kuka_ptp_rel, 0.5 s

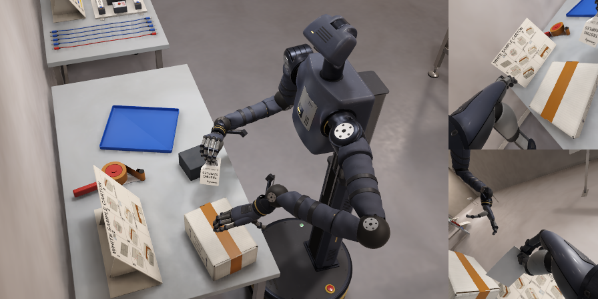R joints -7 23 -11 101 129 -49 -103, 444 -83 238, 43 80 -42, 20 37 91, 0, tips 16 48 121, 22 56 126, 6 57 125, -12 48 119, -28 52 109. L joints 61 80 -82 133 41 -51 49, 432 272 262, 4 3 -100, -95 31 -2, 96, tips 15 36 106, 21 -130 107, 4 -130 108, -12 -131 104, -30 -124 85. Torso joints 838. Base. Camera 758 1209 1648, -19 -68 -71, -97 25 2

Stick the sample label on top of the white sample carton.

R: PTP_REL {A1 18.10, A2 -7.71, A3 -15.33, A4 -15.96, A5 -3.94, A6 -10.16, A7 2.89}
L: PTP_REL {A1 -2.98, A2 -1.05, A3 -1.38, A4 1.18, A5 -3.60, A6 0.70, A7 3.60}
